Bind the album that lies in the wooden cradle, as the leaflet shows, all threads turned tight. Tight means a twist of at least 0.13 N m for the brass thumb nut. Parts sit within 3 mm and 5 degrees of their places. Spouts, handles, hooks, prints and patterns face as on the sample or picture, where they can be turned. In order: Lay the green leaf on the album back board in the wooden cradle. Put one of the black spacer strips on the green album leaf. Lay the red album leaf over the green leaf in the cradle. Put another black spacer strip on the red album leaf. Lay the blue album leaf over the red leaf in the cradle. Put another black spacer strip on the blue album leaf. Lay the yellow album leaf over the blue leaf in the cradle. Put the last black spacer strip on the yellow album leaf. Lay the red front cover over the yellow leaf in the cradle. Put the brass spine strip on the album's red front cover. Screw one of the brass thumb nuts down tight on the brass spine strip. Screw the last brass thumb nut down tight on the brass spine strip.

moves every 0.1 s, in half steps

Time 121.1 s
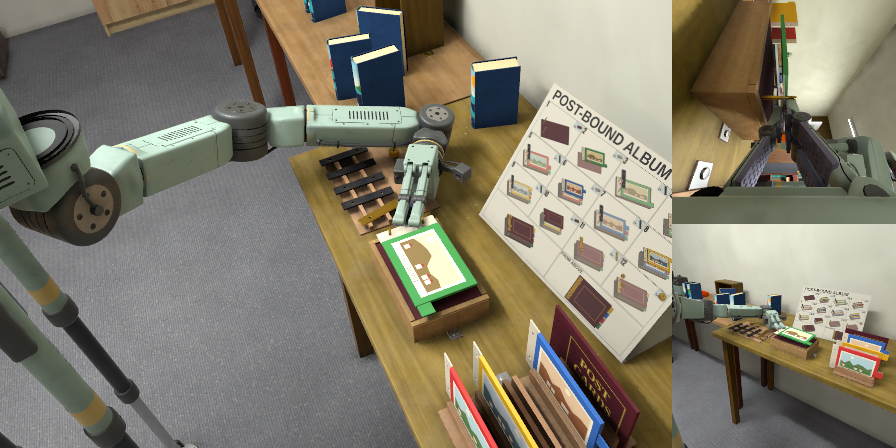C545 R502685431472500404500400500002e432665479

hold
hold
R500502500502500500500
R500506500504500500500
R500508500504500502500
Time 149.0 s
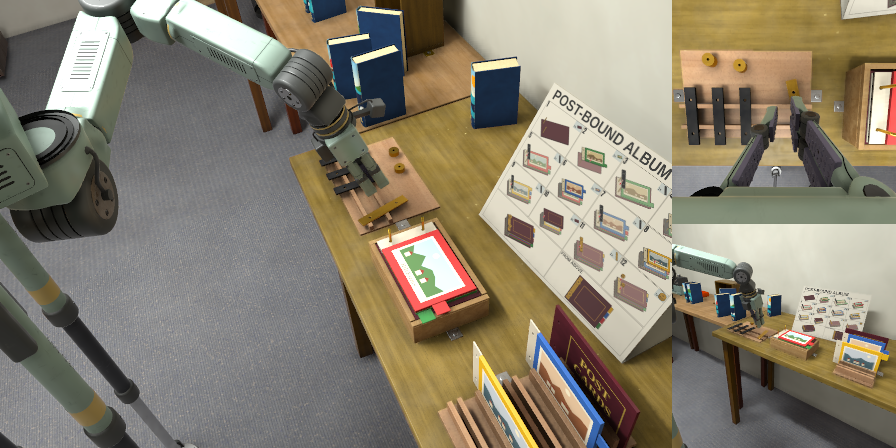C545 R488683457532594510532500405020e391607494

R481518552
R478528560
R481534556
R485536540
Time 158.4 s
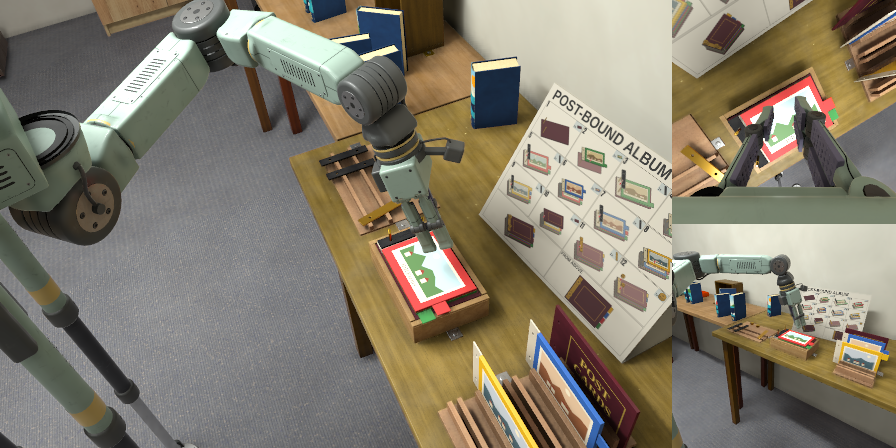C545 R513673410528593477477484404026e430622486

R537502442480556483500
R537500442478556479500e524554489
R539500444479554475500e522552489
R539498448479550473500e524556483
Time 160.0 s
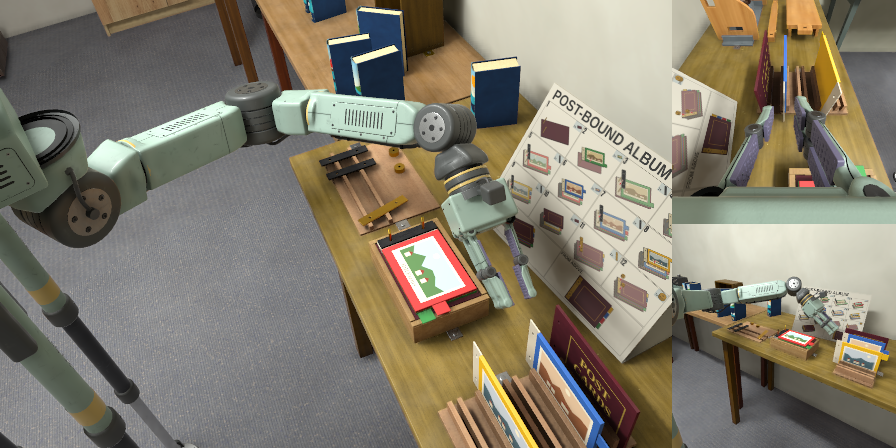C545 R535674382526557422405500468026e442654475

hold
hold
R500510496500500500490
R503522490
R506538481
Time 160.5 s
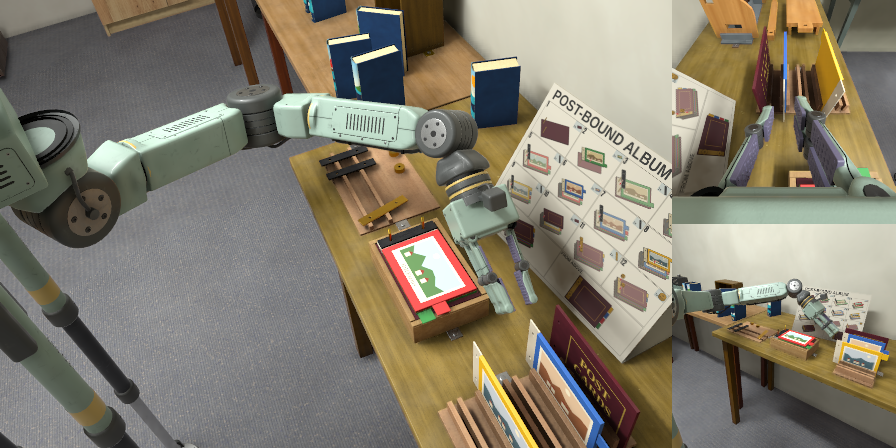C545 R535676381526557422405500468026e442655475

R510546471
R510542469
R510534471
R509522477
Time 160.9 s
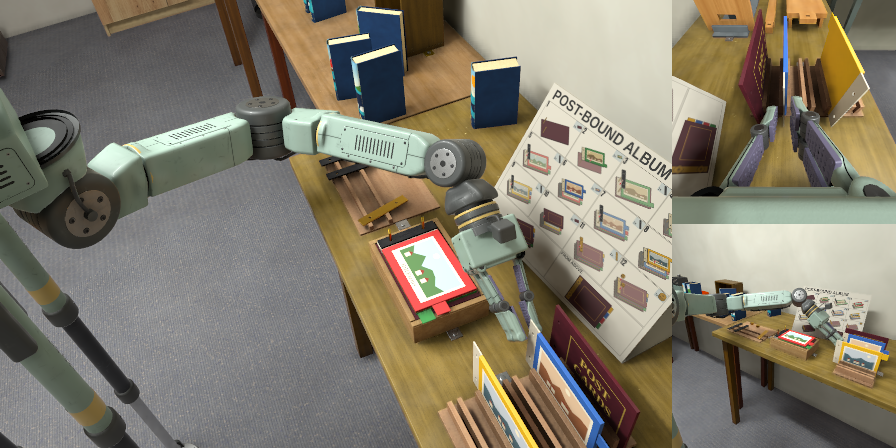C545 R537686374526557422405500468016e445659471

R506512483
R503506492
R500502496
hold
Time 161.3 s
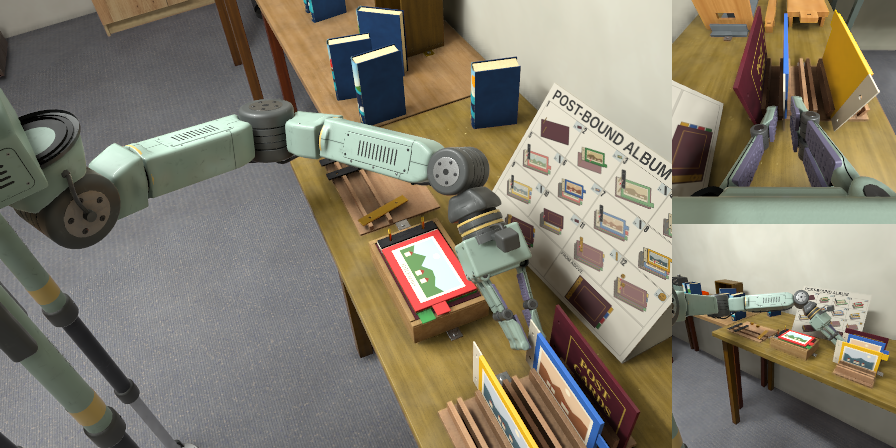C545 R538687372526557422405500468016e446660469

R500500500
hold
hold
R500500500500500500484
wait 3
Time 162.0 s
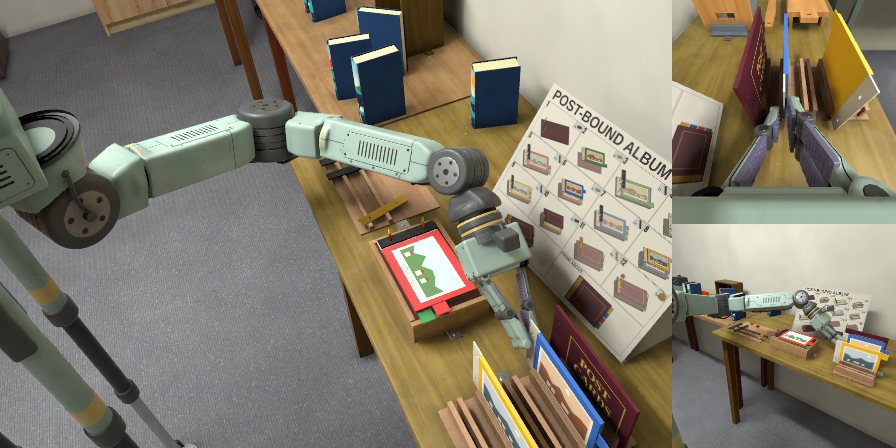C545 R538687372526557422405500468005e446660469

hold
hold
hold
hold
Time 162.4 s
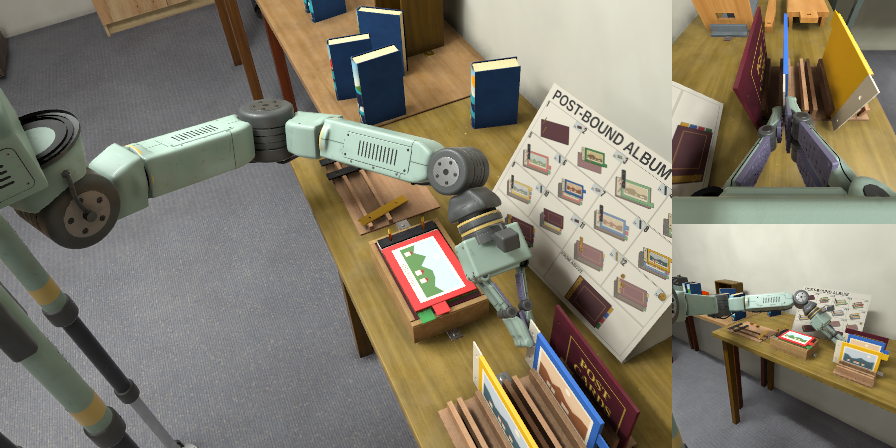C545 R538687372526557422405500468002e446660469

hold
hold
R500492500
R500480502
R497460506
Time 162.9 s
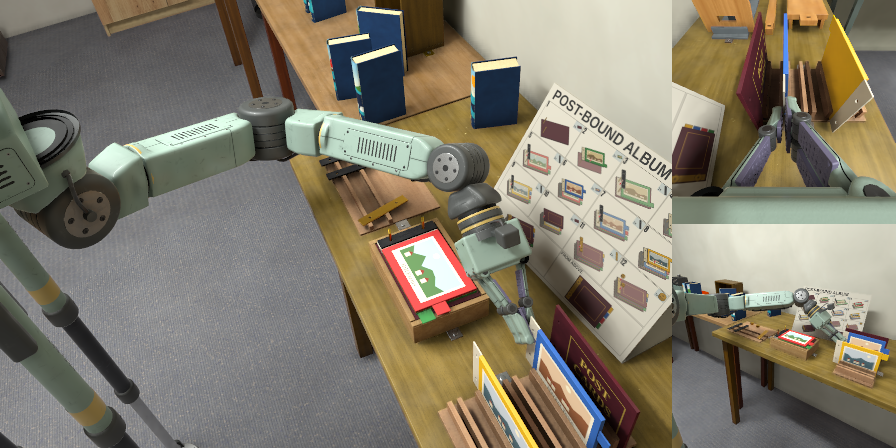C545 R538685372526557422405500468002e446659470

R497442510
R494428519500502500500
R488420531
R484422544500500502500
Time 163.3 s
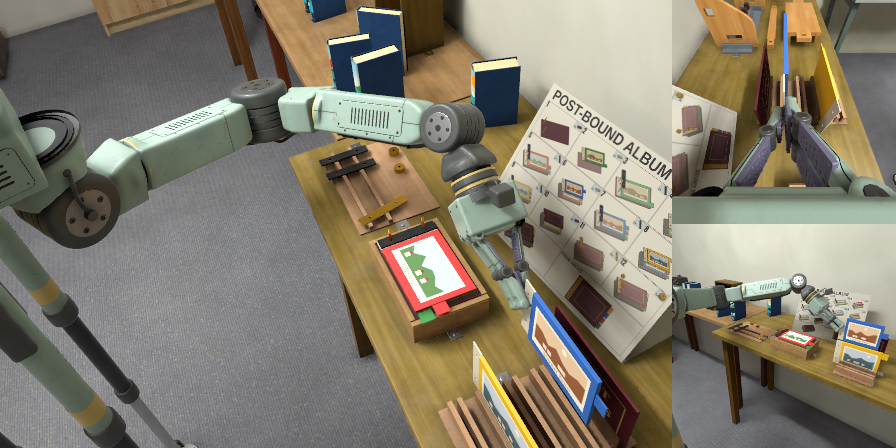C545 R536668378526558422405500468002e446652473

R481432552497500508500
R479450556494502513500
R477468558494502519500
R477484554493500527500
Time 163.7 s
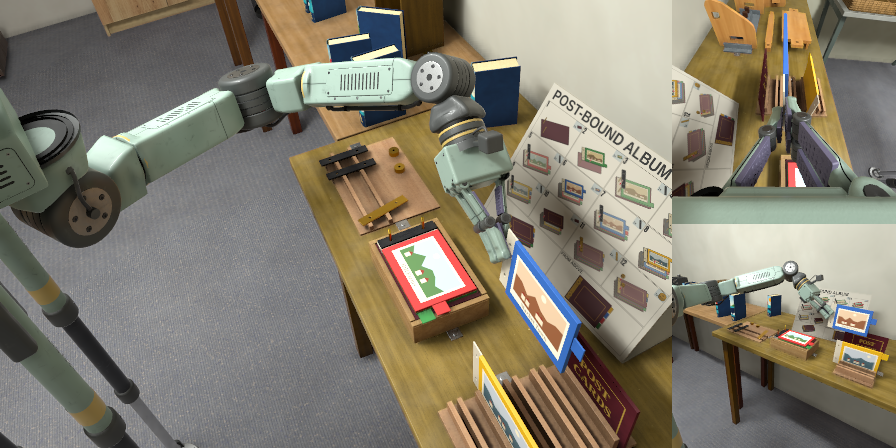C545 R531658390519557420406489469002e441647477

R476492549490500533500
R476498543488500535500
R474502543487500537500
R473506541487500537500
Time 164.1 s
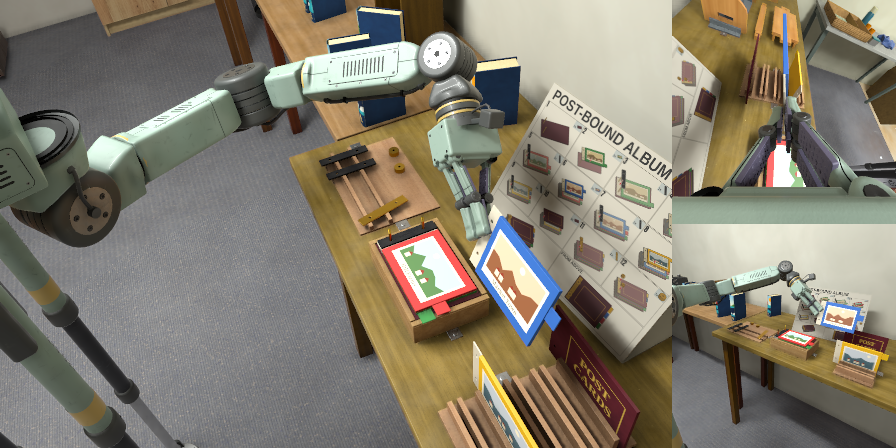C545 R527658398507554416411466470002e439647479

R473508539487500537500
R473510539489502537500
R473512539489502537500
R473512537489500537500
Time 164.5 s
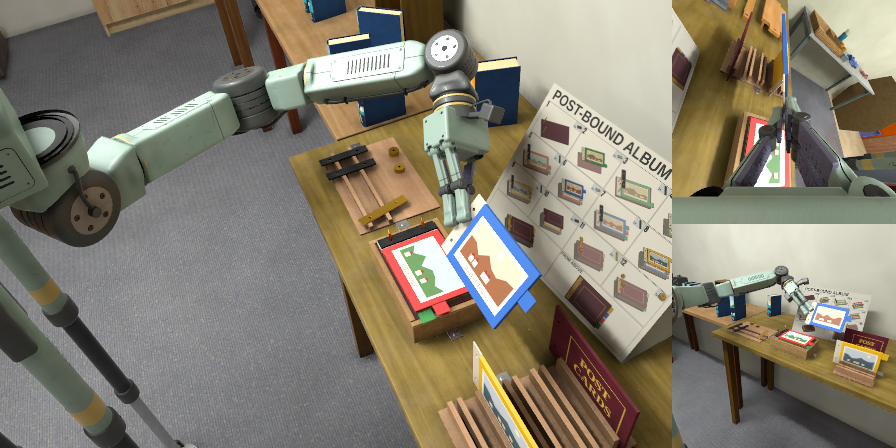C545 R520660408492545411426438475002e438649480

R471514539487500537500
R471514539488500535500
R473516537488500535500
R473518535489500537500
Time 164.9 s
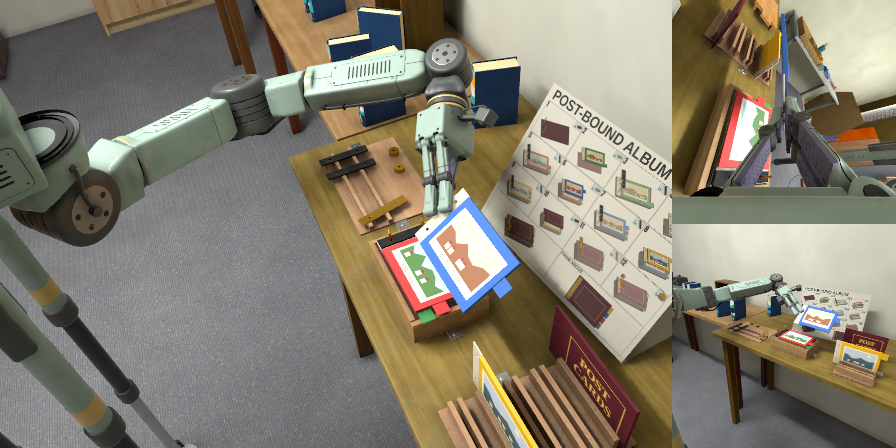C545 R514663416482533407445419482002e436653480

R474520533489500537500
R473520535489500537500
R473522535487500537500
R474524531488500535500
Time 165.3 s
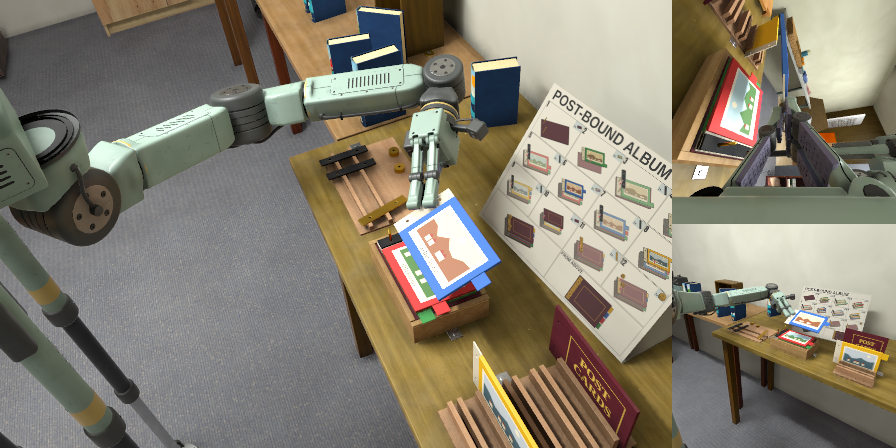C545 R508668423475519405469406489002e434658481

R476528529488502535500
R476532527490502533500
R481534524490500529500
R485532520493500525500
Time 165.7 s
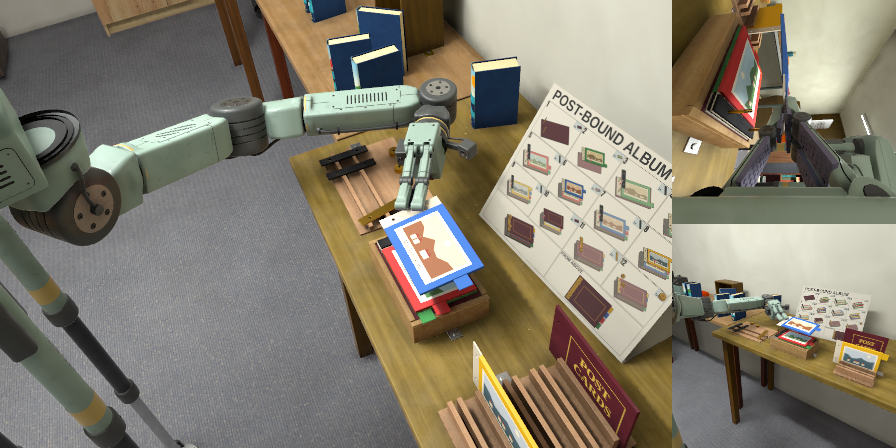C545 R504674428472507404489401496002e431663480

R488526515494500519500
R493520509497500512500
R495514505
R498508502
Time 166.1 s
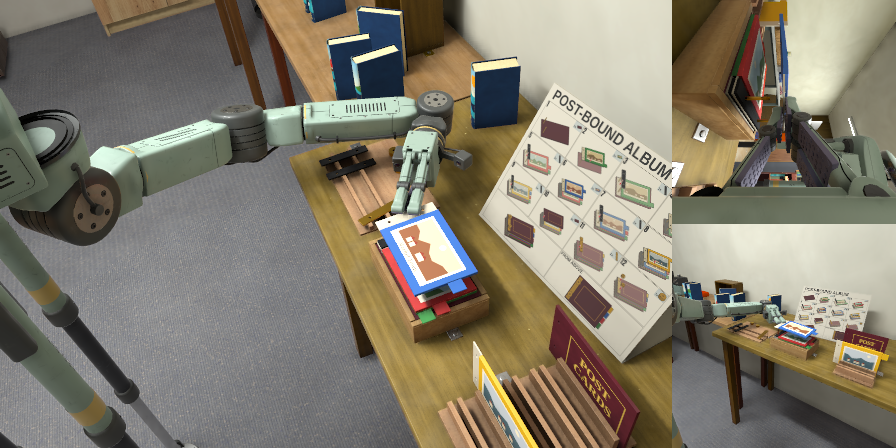C545 R502678431472501404499400499002e431666479

hold
hold
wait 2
R500504498500500502500
R498508498498500502500
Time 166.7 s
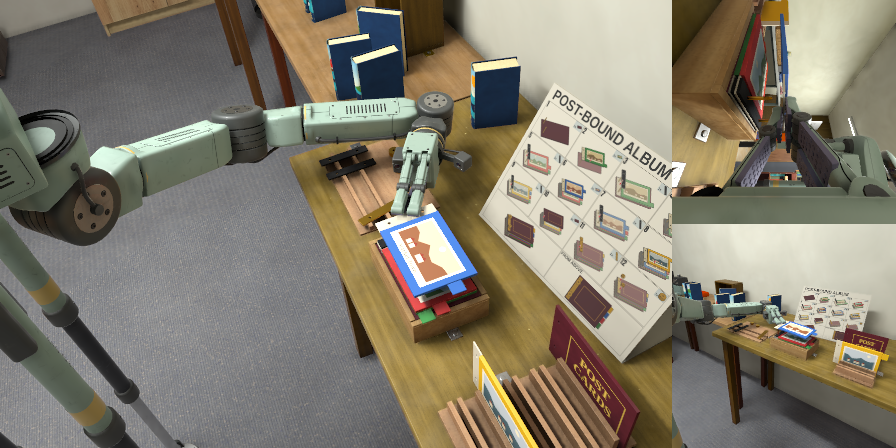C545 R502679430471501404500400499002e431667479

R498512498
R498512500
R500510500
R500508500
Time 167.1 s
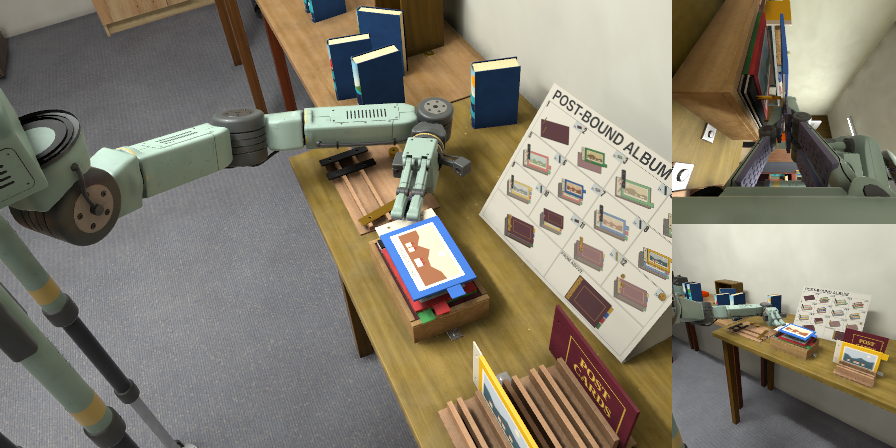C545 R502681430471500404500400500002e431668478

R500506500
R500506500
R500506500
R500508500
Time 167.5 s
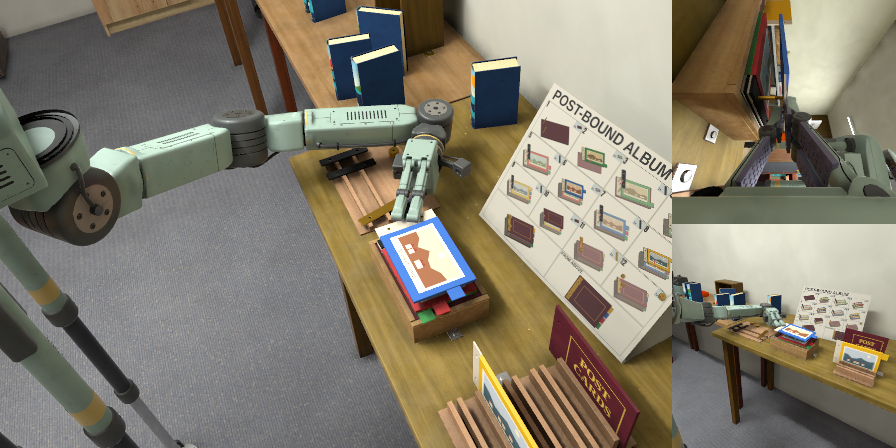C545 R502682430471500404499400501002e431669478

R500512500
R500514500
hold
R500514500
